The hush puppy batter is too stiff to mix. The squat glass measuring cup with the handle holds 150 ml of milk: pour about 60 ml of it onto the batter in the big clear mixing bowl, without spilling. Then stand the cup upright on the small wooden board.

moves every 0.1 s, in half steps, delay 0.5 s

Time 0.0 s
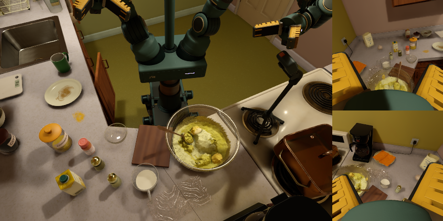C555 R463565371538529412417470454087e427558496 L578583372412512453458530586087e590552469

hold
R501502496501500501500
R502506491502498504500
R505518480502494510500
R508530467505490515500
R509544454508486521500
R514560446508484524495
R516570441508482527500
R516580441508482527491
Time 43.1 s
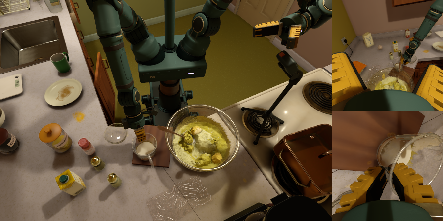C555 R474683342516590459537456418003e454568405 L578583372412512453458530586087e590552469

hold
hold
hold
hold
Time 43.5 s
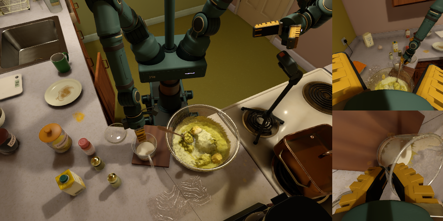C555 R474683342516590459537456418003e454568405 L578583372412512453459530586087e590552469

hold
hold
hold
hold
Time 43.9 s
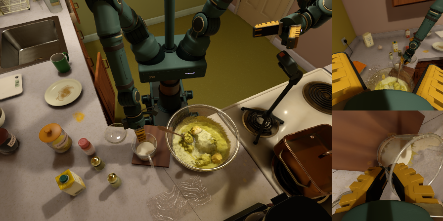C555 R474683342516590459537456418003e454568405 L578583372412512453459530586087e590552469

hold
hold
hold
R500502500500500500538
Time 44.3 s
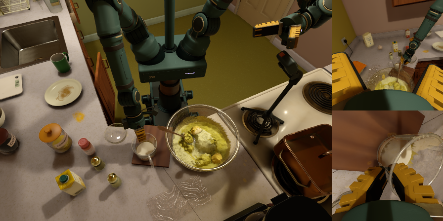C555 R474683342516590459537456418003e454568405 L578583372412512453459530586087e590552469

hold
hold
hold
hold
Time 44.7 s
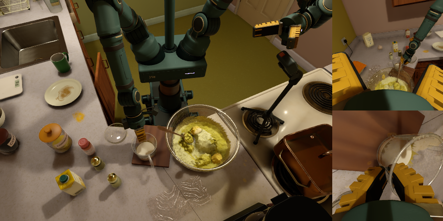C555 R474683342516590459537456418003e454568405 L578583372412512453459530586087e590552469

hold
hold
hold
hold
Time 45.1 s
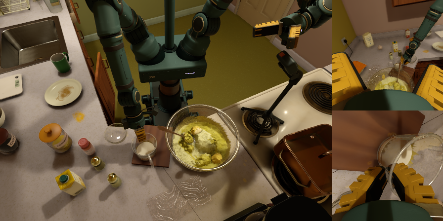C555 R474683342516590460537457418017e454568405 L578583372412512453459530586087e590552469

R500494503
R499484504
R496466507
R494450513
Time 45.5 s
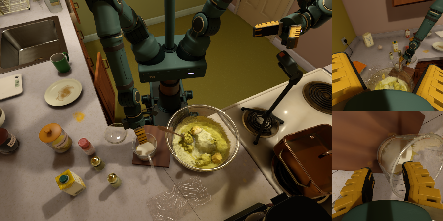C555 R474683342516590459537456418046e454568405 L578583372412512453459530586087e590552469

R490434523
R487420529
R486424530
R486436530
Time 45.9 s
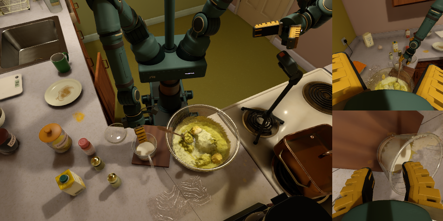C555 R474680343516590459537456418046e454565408 L578583372412512453459530586087e590552469

R490456523
R492472515
R496486507
hold
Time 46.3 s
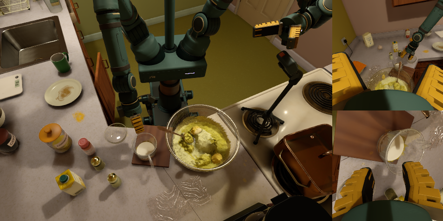C555 R471664349516590459537456418046e453556422 L578583372412512453459530586087e590552469

R500500500
hold
hold
hold
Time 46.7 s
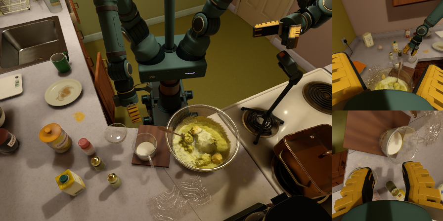C555 R469657352516590459537456418046e452552430 L578583372412512453459530586087e590552469

hold
hold
hold
hold
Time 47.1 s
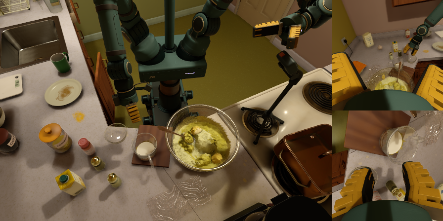C555 R469657353516590459537456418046e452552430 L578583372412512453459530586087e590552469

hold
hold
hold
hold
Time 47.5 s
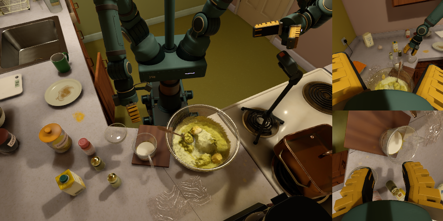C555 R469657352516590459537456418046e452552430 L578583372412512453459530586087e590552469

hold
hold
hold
hold
